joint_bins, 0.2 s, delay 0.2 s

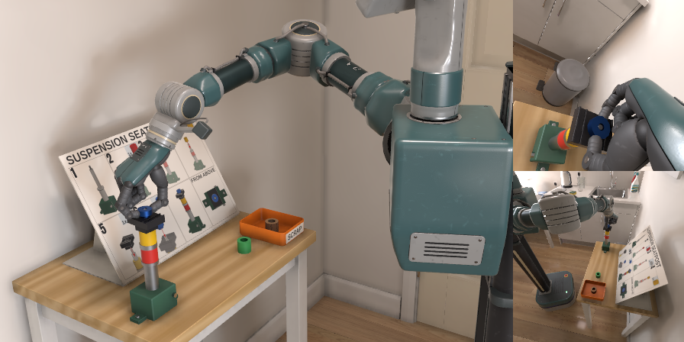R joints 116 45 -117 104 102 -42 6, 557 -70 961, 0 -1 -100, 65 76 -1, 12, tips 18 29 106, 18 65 108, 6 45 63, -10 42 56, -22 42 51. Torso joints 614. Base. Camera 137 979 1469, 18 -92 -36, -98 -18 -3

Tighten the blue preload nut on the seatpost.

113 123 152 138 82 77 220 0 128 128 128 128 128 128 128 128 128 128 128 128 128 128 128 127 128 128 128
